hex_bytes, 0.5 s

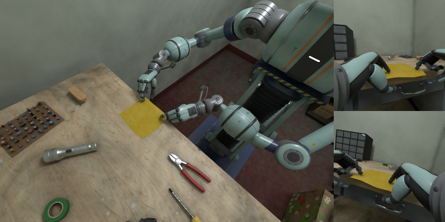R -39 581 459, 1 76 -65, -61 -52 -60, 27, tips 15 18 125, 15 76 125, 6 44 74, -10 40 66. L 51 580 370, -76 64 15, 56 51 66, 26, tips 15 -18 124, 15 -76 126, 6 -43 74, -10 -41 66. Camera 583, 8 83 56, 100 -9 0

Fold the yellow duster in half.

7B58A18945D18156D7CAB8048247FE8017DA8018008008008008008007757668739D57F09B9CBE8037DA7FE8018288008027F480180080D7FF
